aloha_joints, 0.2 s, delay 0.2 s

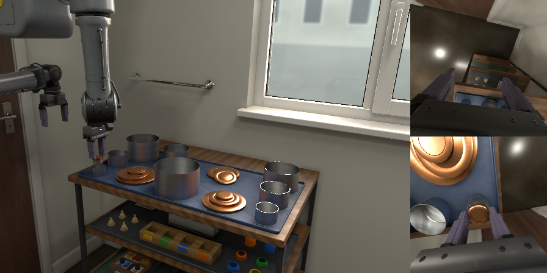R joints -2 3 -45 89 -12 -85 -33, 288 17 94, -1 0 -100, -100 0 1, 43. L joints -20 -4 8 119 -5 -98 -93, 310 275 189, 0 0 -100, 100 0 0, 94. Torso joints 702. Base. Camera -662 -940 576, 86 43 -29, 45 -89 3
[-0.353, -0.063, 0.133, 2.074, -0.091, -1.718, -1.627, 1.00, -0.036, 0.060, -0.785, 1.553, -0.216, -1.489, -0.571, 0.46, 0.702, 0.000, 0.000, 0.000]

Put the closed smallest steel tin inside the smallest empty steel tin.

[-0.353, -0.063, 0.133, 2.074, -0.091, -1.718, -1.627, 1.00, -0.028, 0.058, -0.790, 1.528, -0.213, -1.471, -0.569, 0.42, 0.702, 0.000, 0.000, 0.000]
